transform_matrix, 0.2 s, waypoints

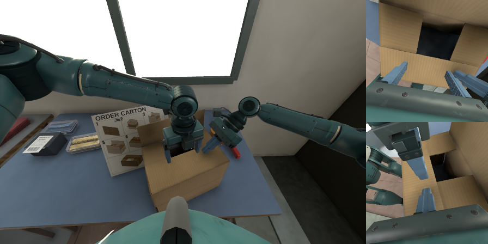R 411 -99 219, -23 63 -74, 94 34 0, 0. L 381 -13 242, 0 0 -100, 35 -94 0, 95. Base. Head -2 41. Camera 113 -3 618, 75 -3 -66, -4 -100 0
right matrix: -0.251 0.940 -0.230 0.411 0.695 0.340 0.633 -0.099 0.674 -0.001 -0.739 0.219; gripper: 0.000
left matrix: 0.937 0.350 -0.002 0.381 0.350 -0.937 0.002 -0.013 -0.001 -0.003 -1.000 0.242; gripper: 0.095
base: 0.000 0.000 0.000
head: -0.035 0.715

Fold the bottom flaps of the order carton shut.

right matrix: -0.250 0.940 -0.233 0.410 0.698 0.342 0.629 -0.100 0.671 -0.006 -0.742 0.216
left matrix: 0.937 0.349 -0.005 0.369 0.349 -0.937 0.001 -0.018 -0.004 -0.003 -1.000 0.228
